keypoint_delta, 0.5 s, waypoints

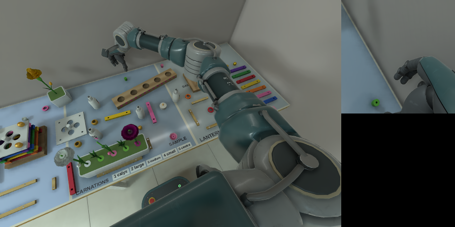R -261 513 575, 1 100 0, -80 0 60, 60, tips 15 9 125, 24 84 125, 6 84 125, -10 40 66, -22 39 59. Base. Head -26 60. Camera 618, 0 87 49, 100 0 0

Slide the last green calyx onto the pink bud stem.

R500566501490501509511501493t500507500i500492500m500492500r500500500l500499499 B500500500
